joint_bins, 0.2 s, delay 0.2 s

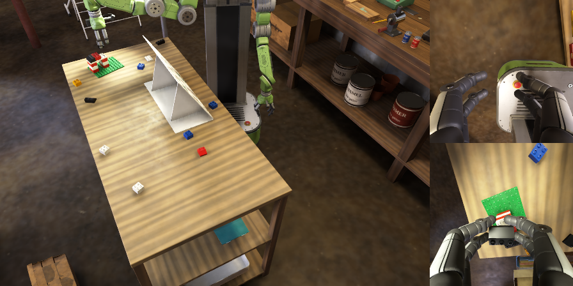R joints 77 14 86 13 117 150 22, 189 -682 941, -1 0 -100, 95 32 -1, 12, tips 18 -16 143, 18 12 142, -18 29 147, -18 -29 146. L joints 3 -22 4 79 160 72 -113, 249 206 443, 0 0 -100, 0 -100 0, 49, tips 18 33 146, 18 -33 146, -18 -33 146, -18 33 146. Torso joints 615. Base. Camera 1822 -158 1865, -68 2 -73, 5 100 -2

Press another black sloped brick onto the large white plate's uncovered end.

127 124 121 133 136 118 120 0 128 121 133 128 138 135 128 136 135 128 119 135 128 128 128 128 128 128 128 101 128 128 128 128 128 128 128 128 128 128 128 128 128 128 128 128
